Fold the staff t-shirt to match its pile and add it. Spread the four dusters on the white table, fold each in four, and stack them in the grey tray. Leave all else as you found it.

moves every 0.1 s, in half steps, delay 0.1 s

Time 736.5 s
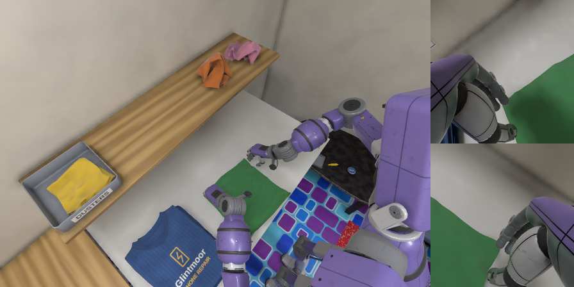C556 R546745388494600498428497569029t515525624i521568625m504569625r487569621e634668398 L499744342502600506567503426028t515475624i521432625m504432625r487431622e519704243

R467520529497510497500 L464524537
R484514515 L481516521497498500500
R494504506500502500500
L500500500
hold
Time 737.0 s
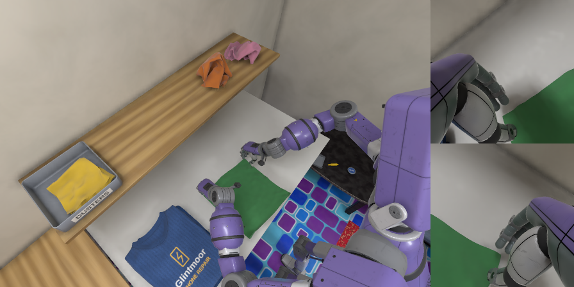C556 R540748393496600496432500573029t515525624i521568625m504569625r487569621e626671397 L493748349504600503569500427028t515475624i521432625m504432625r487431622e519703254

hold
hold
R497508503 L497508503
R493516507 L493516507
R488524508 L490524510
R487526510 L488526508
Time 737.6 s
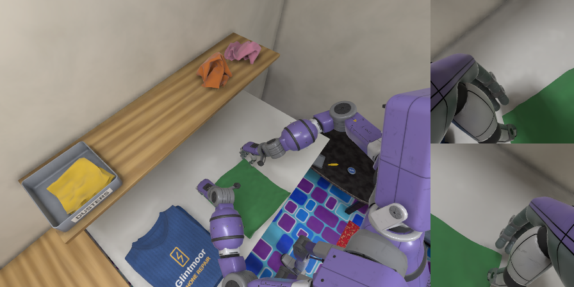C556 R539750393496600496432500573029t515525624i521568625m504569625r487569621e625671397 L492750349504600503569500427028t515475624i521432625m504432625r487431622e519704255

R491524505 L493526507
R496520504 L496522504
R497514503 L497514503
R499510501 L499508501
L500504500
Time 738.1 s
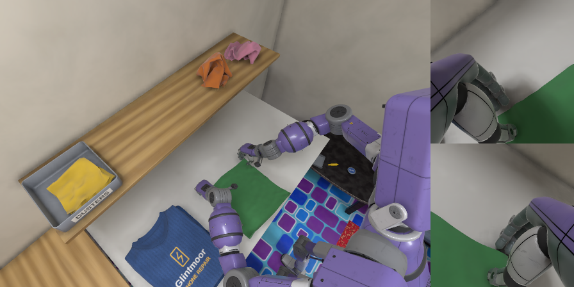C556 R537755395496600496432500573029t515525624i521568625m504569625r487569621e623675395 L490755351504600503569500427028t515475624i521432625m504432625r487431622e520705257

hold
hold
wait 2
L500502500
R500502500 L500504500
R500506500 L500506500
